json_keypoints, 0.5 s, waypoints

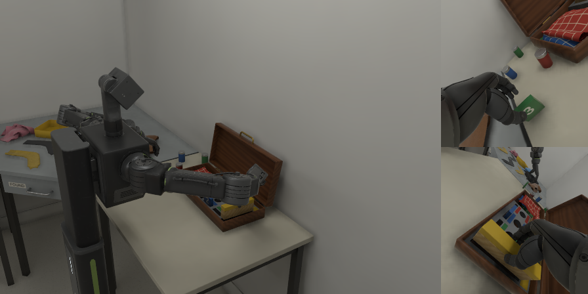R 494 -164 94, 0 0 -100, -2 100 0, 23, tips 13 23 104, 18 59 105, 3 59 105, -11 58 102, -23 57 91. L 394 465 80, 5 0 -100, -100 4 -5, 36, tips 13 -15 105, 18 -64 105, 4 -63 105, -10 -65 102, -23 -66 92. Base. Camera -394 -1358 1048, 50 75 -42, 84 -55 2
{"right": {"points": [493.9, -163.3, 213.8, 493.9, -185.4, 93.9, 493.1, -142.2, 93.7], "thumb": [13.3, 23.3, 104.0], "index": [18.1, 59.2, 105.2], "middle": [3.4, 59.1, 104.8], "ring": [-10.6, 58.4, 102.2], "little": [-23.0, 56.7, 91.2]}, "left": {"points": [387.3, 465.4, 200.1, 365.5, 466.1, 78.7, 421.9, 464.1, 81.7], "thumb": [12.8, -14.8, 104.6], "index": [18.1, -64.3, 105.3], "middle": [3.6, -63.4, 105.4], "ring": [-10.4, -64.5, 102.4], "little": [-22.8, -65.6, 91.8]}, "base": [0.0, 0.0, 0.000]}

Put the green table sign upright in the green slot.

{"right": {"points": [495.1, -162.2, 205.3, 495.0, -177.0, 85.4, 494.5, -148.5, 85.3], "thumb": [12.7, 39.3, 99.0], "index": [17.6, 49.7, 103.1], "middle": [3.5, 56.0, 103.7], "ring": [-9.9, 56.2, 101.3], "little": [-22.6, 56.4, 91.2]}, "left": {"points": [387.2, 464.6, 188.2, 365.9, 465.2, 66.9, 421.2, 463.3, 69.9], "thumb": [12.7, -15.0, 104.6], "index": [17.6, -63.8, 105.3], "middle": [3.6, -63.3, 105.4], "ring": [-10.4, -63.5, 102.4], "little": [-22.7, -65.5, 91.8]}, "base": [0.0, -0.1, 0.000]}
